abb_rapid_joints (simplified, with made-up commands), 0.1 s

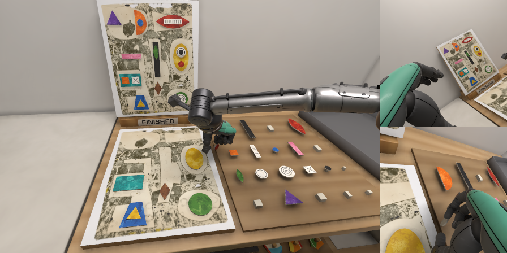R joints 113 33 -113 98 66 -88 116, 572 -161 38, 0 1 -100, 66 -75 -1, 15, tips 17 25 107, 17 67 108, 7 43 70, -10 41 62, -22 40 57. L joints 121 129 -80 130 137 -51 -24, 355 362 304, 49 -45 -75, -72 26 -64, 96, tips 15 12 123, 21 -106 124, 4 -106 125, -13 -107 122, -28 -104 102. Torso joints 207. Base. Head -9 26. Camera 166 -15 422, 80 -14 -58, -15 -99 3
T_ROB_R: MoveAbsJ [113.4,32.8,-112.8,97.7,65.5,-88.1,115.9], v10, fine, tool0;
T_ROB_R: g_MoveTo 14.9;
T_ROB_R: Set_thumb [17.5,25.5,107.0];
T_ROB_R: Set_index [17.2,67.3,107.7];
T_ROB_R: Set_middle [6.5,43.4,70.4];
T_ROB_R: Set_ring [-9.6,40.8,62.5];
T_ROB_R: Set_little [-21.8,40.1,56.8];
T_ROB_L: MoveAbsJ [121.2,129.4,-80.1,129.8,137.0,-50.9,-23.8], v10, fine, tool0;
T_ROB_L: g_MoveTo 96.0;
T_ROB_L: Set_thumb [15.1,12.0,123.1];
T_ROB_L: Set_index [21.1,-105.7,124.2];
T_ROB_L: Set_middle [4.0,-106.2,125.3];
T_ROB_L: Set_ring [-12.5,-106.9,121.5];
T_ROB_L: Set_little [-28.1,-104.4,102.2];
Set_torso [207.3];
Set_base [0.0,0.0,0.0];
Set_head [-8.9,26.0];

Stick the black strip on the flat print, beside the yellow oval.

T_ROB_R: MoveAbsJ [111.9,32.8,-112.5,89.5,66.9,-90.0,116.3], v400, fine, tool0;
T_ROB_R: g_MoveTo 15.3;
T_ROB_R: Set_thumb [17.4,25.7,107.0];
T_ROB_R: Set_index [17.2,68.2,107.7];
T_ROB_R: Set_middle [6.5,43.5,73.1];
T_ROB_R: Set_ring [-9.7,39.9,64.6];
T_ROB_R: Set_little [-21.2,39.7,58.0];
T_ROB_L: MoveAbsJ [121.2,129.3,-80.1,129.9,136.9,-50.9,-23.7], v10, fine, tool0;
